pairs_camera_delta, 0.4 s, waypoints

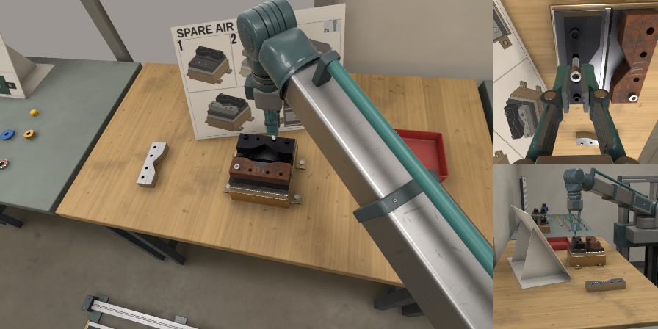R 59 -86 609, 13 52 84, -21 84 -49, 10. Base. Camera 638, -12 -52 -84

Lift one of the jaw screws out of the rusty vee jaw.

position x=+0 y=+2 z=+2 rotation rx=+0.6 ry=+0.2 rz=+0.7 grip=-10 | base forward=+0 left=+0 turn_left=+0.0
